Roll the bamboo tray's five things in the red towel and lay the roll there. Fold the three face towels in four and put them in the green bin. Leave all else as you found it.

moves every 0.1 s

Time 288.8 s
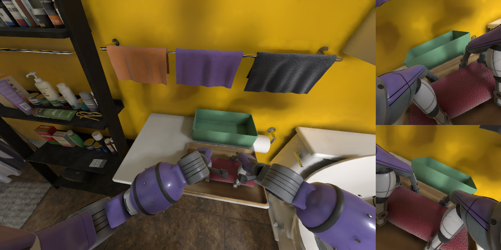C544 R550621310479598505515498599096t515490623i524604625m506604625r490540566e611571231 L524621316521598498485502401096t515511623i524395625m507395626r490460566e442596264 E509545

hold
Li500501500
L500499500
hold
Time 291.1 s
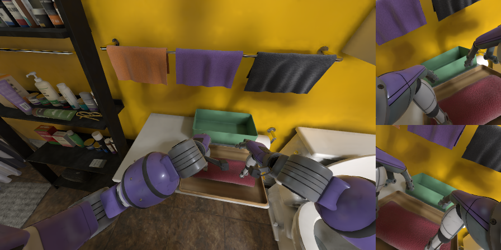C544 R552601312481597516515486598096t515490623i524604625m506604625r490540566e615564231 L520601319523597510485514402096t515511623i524396625m507395626r490460566e441593269 E509545

hold
hold
R500498502502500499500t500507501i500496501m500498500 L499498502501500500500t500493501i500505501m500502500
R499495504504501499500t500512501i500490501m500492500 L498494504504500500500t500488501i500511501m500508500
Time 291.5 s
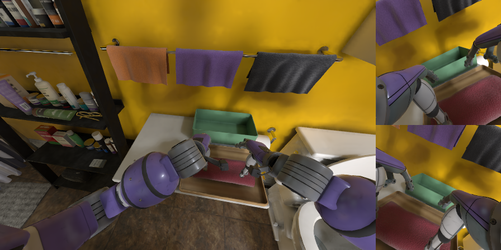C544 R552600313482597517515485598096t515491624i524603625m506604625r490540566e615564231 L520601319523597511485514402096t515509624i524398625m507396626r490460566e441593269 E509545

R498490508507501498500t500515501i500487500m500488500 L495489508507500500500t500485501i500514501m500511500
R497485512510500497500t500512500i500490500m500488500 L493485511510500500500t500488500i500511500m500511500
R497480516513500496500t500512500i500490500m500488500 L490480515513499500500t500488500i500510500m500512500
R496476518514501495500t500514500i500489500m500488500 L489477518515499500500t500486500i500510500m500512500
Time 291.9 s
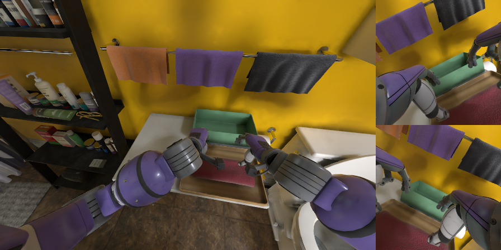C544 R551594318486594530515472595066t515508624i524588626m506589625r490540566e614567233 L517594324522594524485528405065t515492624i524413626m507410626r490460566e438591270 E509545

R495475519516501495500t500513500i500490500m500488500 L488475520517499499500t500486500i500511500m500512500
R495475520517501495500t500504500i500489500m500488500 L488475520517499499500t500491500i500511500m500512500e483492505
R495474520517501495500t500502500i500495500m500495500 L488474519517499499500t500498500i500505500m500505500
R495473519516502495500t500502500i500494500m500495500e491507512 L488473519517499500500t500499500i500504500m500506500
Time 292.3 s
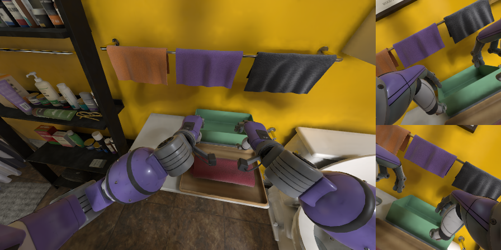C544 R550585326492587549513452587043t515518625i524576626m506576626r490540566e610571237 L513585332523587544487547413040t515480624i524426626m507423626r490460566e432588272 E509545

R494472518516502495500 L488472519518498500500t500499499i500503499m500502499
R494471517517502495500t500503499i500496499m500497499 L489471518518498499500t501493499i500505499m500504499r500500498
R493471516517502495500t500501500i500499500m500499500 L489471516517498499500t501500500i500501500m500501500r500499500
R492469516517502495500 L489469517517498499500t500497500i500501500m500502500r500500499
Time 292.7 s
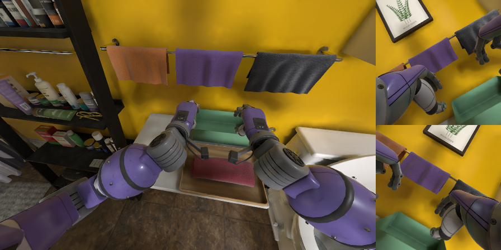C544 R547571335500571570511430570035t515522624i524571625m506572625r490540566e605574242 L507570341522571567489570429032t515476624i524430625m507427625r490460565e428586273 E509545

R492469516516502496500i500501500e488506515 L489470517517498499500t500503500i500498500m500500501r500500501e491493505
R493470516516502496500e488504515 L489471517517498499500e492493505
R493470516517502496500e486505515 L489469517517497499500e494494504
R493470516517503496500e485505515 L489469517517497499500e496495504
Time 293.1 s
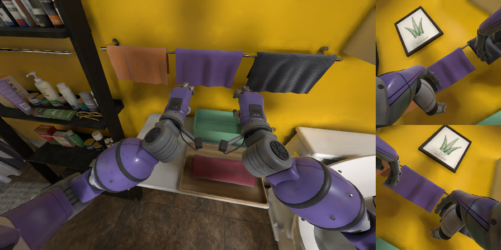C544 R544557342507552585508415552036t515521625i524572625m506572625r490540566e599576248 L503557349520552583492585448036t515479624i524428625m507427626r490460566e425583275 E509545

R493470516517503496500 L490470516517497499500e497496504
R493470517516502496500 L491471517517498498500e499496504
R493470517516502496500 L492470517517498498500
R494471516516502497500 L493471517516498498500
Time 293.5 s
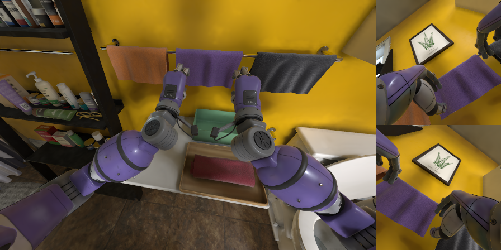C544 R542545349512533594505406533036t515521625i524572625m506572625r490540566e593577255 L499545356518533593495594467036t515479624i524428625m507427626r490460566e424582277 E509545

R495472517516501497500 L494472517516498498500
R496474517515501498500 L495474517515499498500
R498479517512501498500 L498480516511499498500e506495509
R499484516509501499500 L499483517509499498500
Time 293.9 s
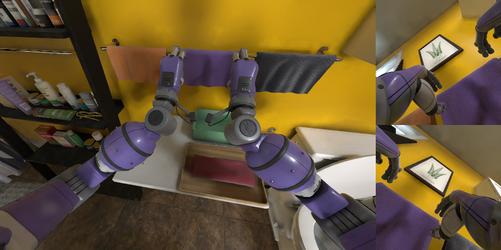C544 R540532356515511598502401511036t515521625i524572625m506572625r490540566e587577262 L496533363516512598498599488036t515479624i524428625m507427626r490460566e427580280 E509545

R501490514505500499500 L500489515506500499500
R501494512503500499500e499494509 L501494512503500500500
R501496508502500500500 L501496508502500500500
R501498505 L501498505
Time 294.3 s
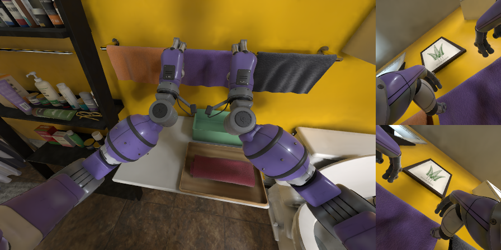C544 R540528362516504599500400504036t515521625i524572625m506572625r490540566e586575265 L497528369515504599499600496036t515479624i524428625m507427626r490460566e430579283 E509545

R501498502
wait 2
L500500500
hold
R500500501 L500499501
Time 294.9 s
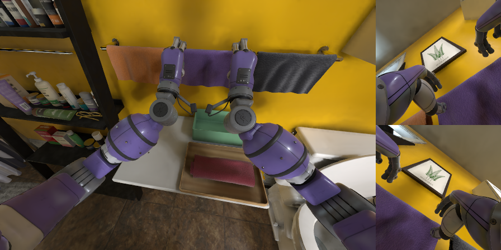C544 R540527363515504599501400504036t515521625i524572625m506572625r490540566e586574266 L497528370516504599499600496036t515479624i524428625m507427626r490460566e430579284 E509545

R500499503 L500499502
R501498505 L501498505
R501498506 L501497507
R501498508 L501497508
